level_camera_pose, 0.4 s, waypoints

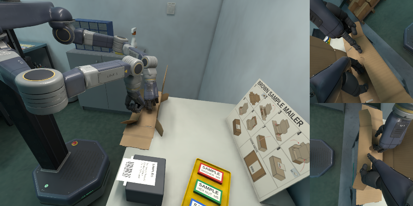R -106 449 553, -39 82 -42, 53 58 62, 0, tips 31 83 87, 30 149 90, 5 40 64, -10 38 59, -21 38 54. L 3 497 707, 17 96 22, 5 -24 97, 35, tips 15 -21 125, 23 -70 123, 7 -72 126, -10 -40 66, -22 -39 60. Base. Camera 1319, 3 56 83, 100 -6 0
R473612388461582458553558562000t500500500i500500500m500500500r500500500l500500500 L501624427517596522505476597035t500500500i500500500m500500500r500500500l500500500 B500500500

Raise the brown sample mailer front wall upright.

R475617385456577454553564556000i486500498 L500630427517595526506473596053t500500499i506466500
